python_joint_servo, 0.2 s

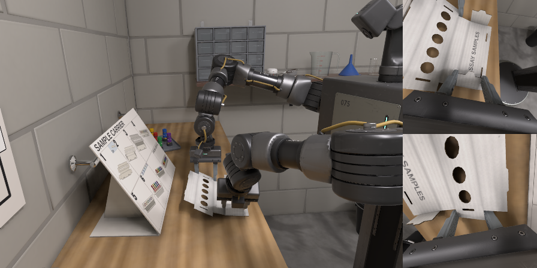R joints 111 33 -123 106 -65 11 -92, 518 -271 19, 0 0 -100, 95 -32 0, 53. L joints 96 13 -104 94 -43 18 -112, 493 -60 33, -16 -55 -82, -94 33 -4, 53. Torso joints 604. Camera 767 584 483, -25 -92 -31, -96 27 -3
right.servo_j([1.939, 0.582, -2.146, 1.844, -1.141, 0.199, -1.601])
right.gripper.move(0.053)
left.servo_j([1.669, 0.222, -1.817, 1.645, -0.759, 0.306, -1.955])
left.gripper.move(0.053)
torso.move(0.604)

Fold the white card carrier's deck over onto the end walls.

right.servo_j([1.931, 0.581, -2.148, 1.839, -1.138, 0.191, -1.605])
right.gripper.move(0.047)
left.servo_j([1.664, 0.210, -1.818, 1.607, -0.770, 0.351, -1.948])
left.gripper.move(0.045)
